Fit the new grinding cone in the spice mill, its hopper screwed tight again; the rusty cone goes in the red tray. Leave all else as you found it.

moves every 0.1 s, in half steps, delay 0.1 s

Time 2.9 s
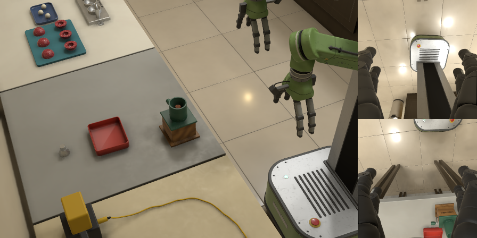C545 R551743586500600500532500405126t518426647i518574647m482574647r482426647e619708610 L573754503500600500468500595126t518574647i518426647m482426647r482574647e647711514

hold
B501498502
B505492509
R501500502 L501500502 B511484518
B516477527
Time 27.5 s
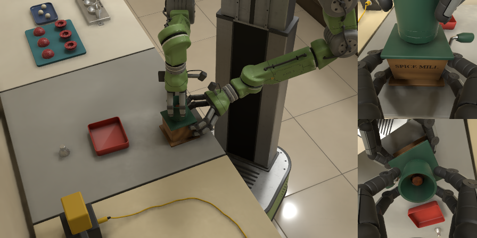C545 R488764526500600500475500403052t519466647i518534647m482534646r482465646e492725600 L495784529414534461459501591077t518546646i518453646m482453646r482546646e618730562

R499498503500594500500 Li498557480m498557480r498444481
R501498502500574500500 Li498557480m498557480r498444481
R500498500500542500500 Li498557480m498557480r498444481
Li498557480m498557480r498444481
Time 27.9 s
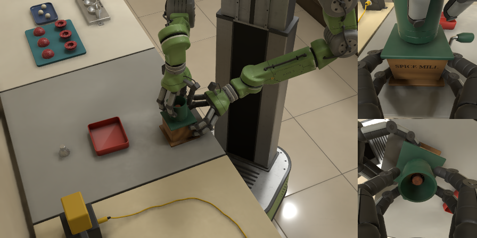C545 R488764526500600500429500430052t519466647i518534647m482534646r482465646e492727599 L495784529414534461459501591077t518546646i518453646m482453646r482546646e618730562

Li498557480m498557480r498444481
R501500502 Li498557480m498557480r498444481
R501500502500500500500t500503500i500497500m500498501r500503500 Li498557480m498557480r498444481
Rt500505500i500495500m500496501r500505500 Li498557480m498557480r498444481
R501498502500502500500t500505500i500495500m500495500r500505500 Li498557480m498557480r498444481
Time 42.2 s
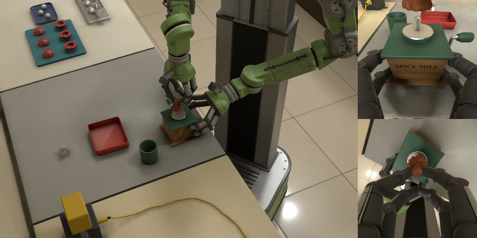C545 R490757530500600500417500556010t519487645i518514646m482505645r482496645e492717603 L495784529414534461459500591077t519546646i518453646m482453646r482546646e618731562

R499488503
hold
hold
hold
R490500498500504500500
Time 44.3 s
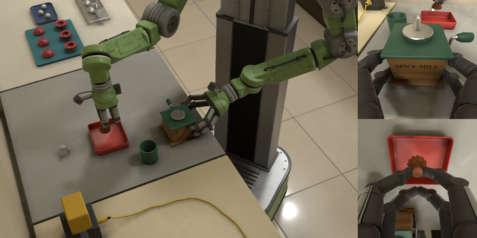C545 R431774520501600501463500593010t519487645i518514646m482505645r482496645e475722582 L495784529414534461459501591077t519546646i518453646m482453646r482546646e618731562

R498500501
hold
hold
R503512501
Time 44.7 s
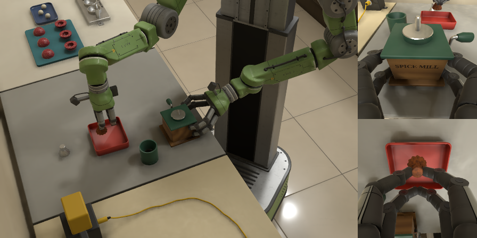C545 R430775520500600500464500593010t519487645i518514646m482505645r482496645e475722582 L495784529414534461459501591077t519546646i518453646m482453646r482546646e618731562

R503526501
R501538502t499531480i500455466
R500542500
R501534502
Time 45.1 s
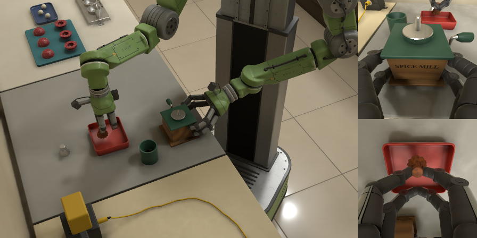C545 R430781520500600501464499593010t518487645i518514646m482505645r482496645e475725582 L495784529414534461459501591077t519546646i518453646m482453646r482546646e618731562

R501522502
R501508502
hold
hold
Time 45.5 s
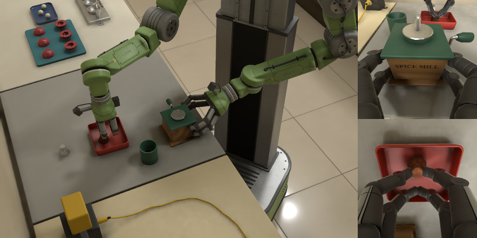C545 R430786520500600500464500593010t518487645i518514646m482505645r482496645e475726582 L495784529414534461459501591077t519546646i518453646m482453646r482546646e618731562

hold
R501504502t500517492i500474486m500475485r500524485
R501504502500498500500t501500500i500499500m500499500r500501500
Rt500499500i500501500m500501500r500499500
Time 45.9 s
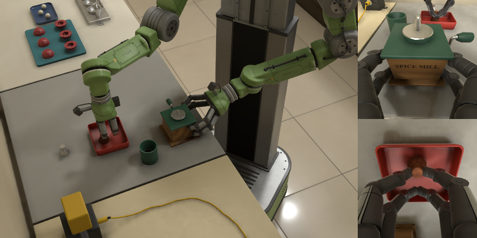C545 R430786520500600500464500593011t518487645i518514646m482505645r482495645e475726582 L495784529414534461459501591077t519546646i518453646m482453646r482546646e618731562

Rt500499500i500501500m500501500r500499500
R501504502t500499499i500501500m500501499r500499499
Rt500498500i500502500m500502500r500499500
Rt500490500i500508500m500513500r500488500
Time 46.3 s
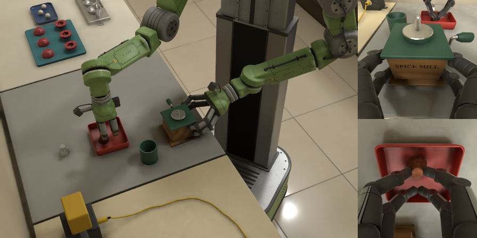C545 R430786520500600500463499593016t518484645i518517646m482507646r482493645e475726582 L495784529414534461459501591077t519546646i518453646m482453646r482546646e618731562

Rt500488501i500510500m500516501r500484501
Rt500492501i500507501
R501496502t500499501i500502501
R501488502m500503500r500496500
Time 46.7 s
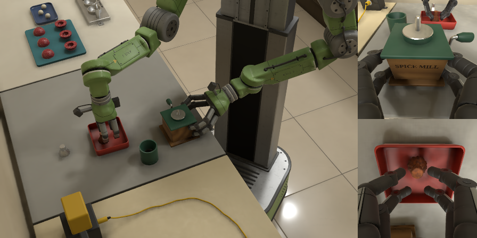C545 R430786520500600500463500593036t518473646i518525647m482522647r482478646e475726582 L495784529414534461459501591077t519546646i518453646m482453646r482546646e618731562

R501476502i500499500r500498500
R497458499m500501500
R489448496 Lt499463491i501557480m501556479r501444481
R462464486
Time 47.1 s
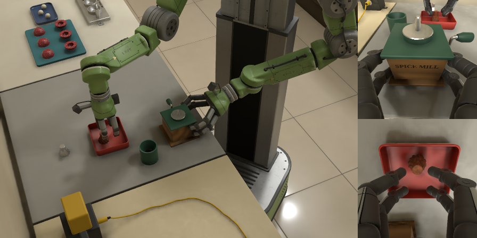C545 R430780520500600500463500593033t518475647i518525647m482524647r482476646e474723581 L495784529414534461459501591077t519546646i518453646m482453646r482546646e618731562

R434486475
R417498467
R413504465
R419506467498500501500
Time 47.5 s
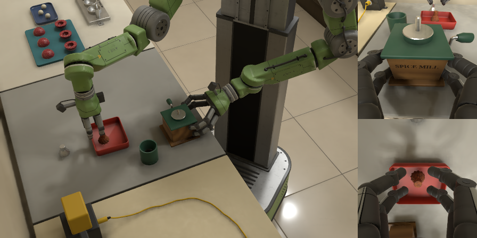C545 R415777514500600501463499593033t518475647i518525647m482524647r482476646e463717571 L495784529414534461459501591077t518546646i518453646m482453646r482546646e618731562

R429504473
R450502480
R470500488
R489500496
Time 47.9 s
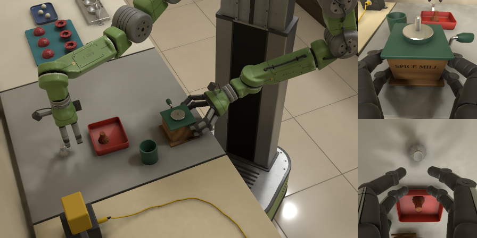C545 R402778508501600501463500593033t518475647i518525647m482524647r482476646e453712564 L495784529414534461459501591077t518546646i518453646m482453646r482546646e618731562

hold
hold
hold
R500498500
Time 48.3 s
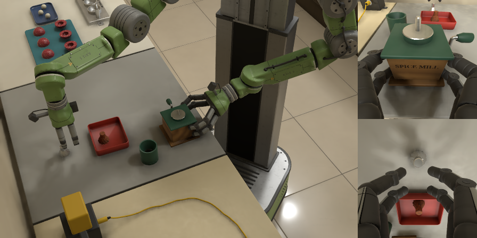C545 R401779508500600500463500593033t518475647i518525647m482524647r482476646e453712564 L495784529414534461459501591077t518546646i518453646m482453646r482546646e618731562

R502498499
hold
hold
hold
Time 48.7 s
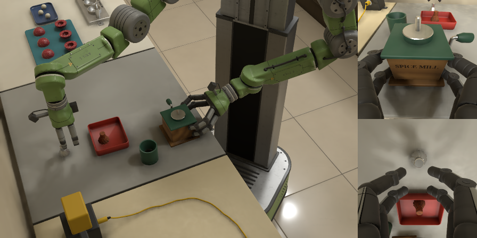C545 R401779508500600500463500593033t518475647i518525647m482524647r482476646e453712564 L495784529414534461459501591077t518546646i518453646m482453646r482546646e618731562

R495506503
R490514503
R493522504
R497528504
R499526503
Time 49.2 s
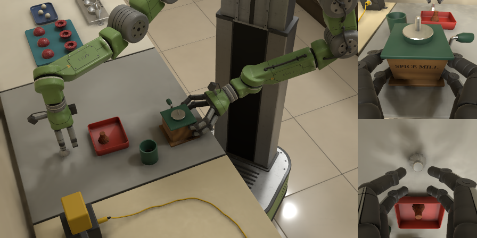C545 R399782508500600500463500593033t518475647i518525647m482524647r482476646e452712564 L495784529414534461459501591077t518546646i518453646m482453646r482546646e618731562

R501520502
R501510502
hold
hold
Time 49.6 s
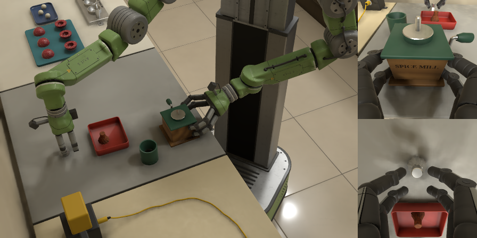C545 R399786508500600500463500593033t518475647i518525647m482524647r482476646e452712563 L495784529414534461459501591077t518546646i518453646m482453646r482546646e618731562

Rt500503500i500496500m500497500r500502500
Rt500505500i500494500m500495500r500505500
Rt500505500i500494500m500495500
Rt500505500i500494500m500495500r500505500
Rt500505500i500494500m500495500r500505500
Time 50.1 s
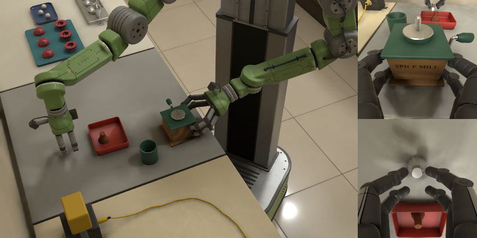C545 R399786508500600500463500593023t518480647i518519647m482520647r482480646e452712563 L495784529414534461459501591077t518546646i518453646m482453646r482546646e618731562

Rt500505500i500494500m500495500r500505500
Rt500505500i500494500m500495500r500505500
Rt501500500i500499499m500495500r500505500
Rm500495500r500505500
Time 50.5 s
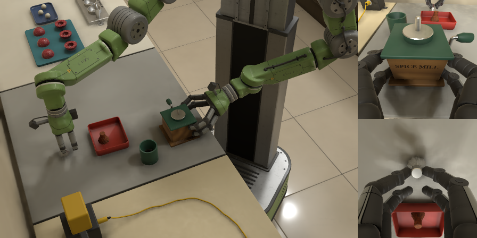C545 R399786508500600500463500593015t518484647i518515648m482514647r482485646e452712563 L495784529414534461459501591077t518546646i518453646m482453646r482546646e618731562

Rt500500499m500495500r500505500
Rm500495500r500505500
Rm500495500r500505500
Rm500495500r500505500
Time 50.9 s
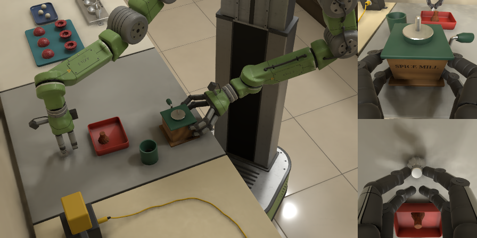C545 R399786508500600500463500593016t518483647i518516647m482508647r482491647e452712563 L495784529414534461459501591077t518546646i518453646m482453646r482546646e618731562

Rt500504499i500494498m500495498r500504498
Rt500512496i500483493m500485492r500515492
Rt500519492i500474487m500476485r500524485
Rt500520490i500472485m500474483r500526484
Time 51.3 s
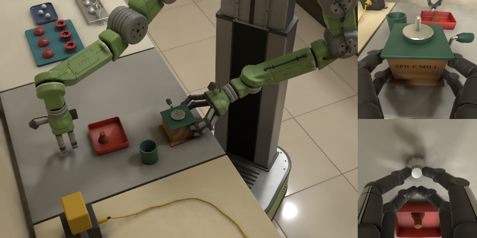C545 R399786508500600500463500593012t518485646i518514646m482505646r482494646e452712563 L495784529414534461459501591077t518546646i518453646m482453646r482546646e618731562

Rt500520490i500471485m500473483r500526484
Rm500474484
R503488501
R505474502
